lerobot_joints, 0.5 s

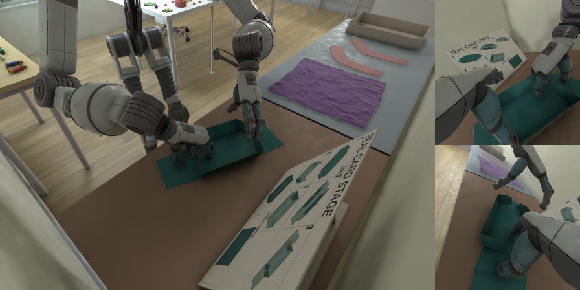R joints 45 26 -23 95 63 -82 -45, 675 -137 22, -4 2 -100, 32 95 1, 46, tips 21 13 153, 22 104 155, 8 54 91. L joints 51 35 -46 112 29 -60 39, 690 26 91, 10 -26 -96, -93 31 -18, 119, tips 21 37 138, 30 -152 138, 5 -152 139. Torso joints 496. Base. Camera 1136 -378 596, -57 41 -71, 57 82 2
{"right_j1.pos": 45.4, "right_j2.pos": 26.5, "right_j3.pos": -22.8, "right_j4.pos": 94.5, "right_j5.pos": 62.6, "right_j6.pos": -82.1, "right_j7.pos": -44.8, "right_grip.pos": 38, "right_thumb_x.pos": 21.4, "right_thumb_y.pos": 12.9, "right_thumb_z.pos": 152.9, "right_index_x.pos": 21.6, "right_index_y.pos": 103.7, "right_index_z.pos": 154.8, "right_middle_x.pos": 8.5, "right_middle_y.pos": 54.2, "right_middle_z.pos": 91.1, "left_j1.pos": 51.2, "left_j2.pos": 34.7, "left_j3.pos": -45.8, "left_j4.pos": 112.0, "left_j5.pos": 29.4, "left_j6.pos": -59.7, "left_j7.pos": 39.2, "left_grip.pos": 100, "left_thumb_x.pos": 21.4, "left_thumb_y.pos": 37.4, "left_thumb_z.pos": 137.8, "left_index_x.pos": 30.2, "left_index_y.pos": -152.0, "left_index_z.pos": 138.1, "left_middle_x.pos": 5.5, "left_middle_y.pos": -152.4, "left_middle_z.pos": 138.8, "t1.pos": 495.9, "forward.pos": 0.0, "left.pos": 0.0, "turn_left.pos": 0.0}

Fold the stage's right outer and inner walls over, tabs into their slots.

{"right_j1.pos": 45.2, "right_j2.pos": 26.4, "right_j3.pos": -22.8, "right_j4.pos": 94.1, "right_j5.pos": 62.6, "right_j6.pos": -81.8, "right_j7.pos": -45.3, "right_grip.pos": 39, "right_thumb_x.pos": 21.1, "right_thumb_y.pos": 11.9, "right_thumb_z.pos": 153.0, "right_index_x.pos": 21.7, "right_index_y.pos": 104.2, "right_index_z.pos": 154.9, "right_middle_x.pos": 8.5, "right_middle_y.pos": 54.3, "right_middle_z.pos": 90.6, "left_j1.pos": 44.9, "left_j2.pos": 29.4, "left_j3.pos": -43.8, "left_j4.pos": 113.0, "left_j5.pos": 13.3, "left_j6.pos": -64.3, "left_j7.pos": 51.9, "left_grip.pos": 100, "left_thumb_x.pos": 21.4, "left_thumb_y.pos": 36.9, "left_thumb_z.pos": 137.4, "left_index_x.pos": 30.2, "left_index_y.pos": -152.2, "left_index_z.pos": 138.0, "left_middle_x.pos": 5.5, "left_middle_y.pos": -151.9, "left_middle_z.pos": 138.6, "t1.pos": 495.4, "forward.pos": 0.0, "left.pos": 0.0, "turn_left.pos": 0.0}
